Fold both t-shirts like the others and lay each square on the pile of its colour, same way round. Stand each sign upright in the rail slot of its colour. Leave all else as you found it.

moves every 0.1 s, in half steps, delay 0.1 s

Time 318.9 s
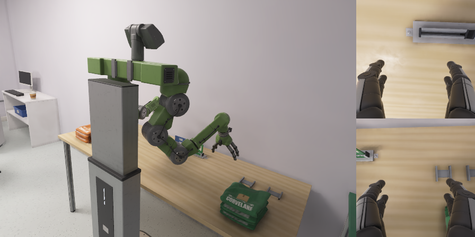C517 R581639544525592531579500438126t519428647i518572646m482572647r482428647e506620494 L460658667494599492579500439126t519574647i518426647m482426647r482574647e438598600

hold
hold
hold
hold
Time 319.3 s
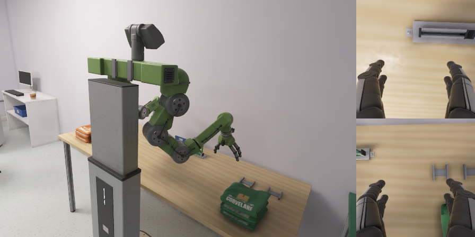C517 R583639541524593530579500439126t519428647i518572646m482572647r482428647e507619495 L460658667494599492579500439126t519574647i518426647m482426647r482574647e438598600

hold
R500502500
hold
R498500499
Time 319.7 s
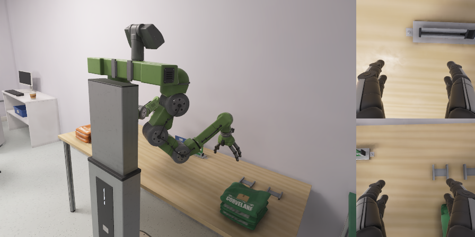C517 R583639542524593530579500438126t519428647i518572646m482572647r482428647e507619495 L460658667494599492579500439126t519574647i518426647m482426647r482574647e438598600

hold
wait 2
B500504500
B500512500
B500521500
